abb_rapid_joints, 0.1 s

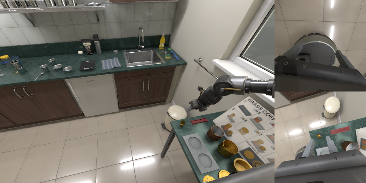R joints 93 66 -121 103 -48 -17 -56, 503 -485 1017, 31 -4 -95, -3 -100 3, 40. L joints -17 10 -28 26 1 0 -73, 15 311 522, 11 -2 -99, 97 -21 11, 110. Torso joints 922. Base. Camera 130 -18 1622, 71 -16 -69, -22 -98 0
T_ROB_R: MoveAbsJ [93.2,66.3,-121.5,103.5,-47.8,-17.3,-55.9], vmax, fine, tool0;
T_ROB_R: g_MoveTo 40.2;
T_ROB_L: MoveAbsJ [-16.8,10.2,-28.1,25.7,1.2,0.1,-72.6], vmax, fine, tool0;
T_ROB_L: g_MoveTo 110.0;
Set_torso [922.0];
Set_base [0.0,0.0,0.0];

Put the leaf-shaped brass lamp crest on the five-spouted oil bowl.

T_ROB_R: MoveAbsJ [90.2,63.0,-123.6,97.5,-43.6,-11.2,-69.7], vmax, fine, tool0;
T_ROB_L: MoveAbsJ [-16.9,10.2,-28.1,25.9,1.2,-0.1,-72.6], vmax, fine, tool0;
Set_base [0.2,0.0,0.0];
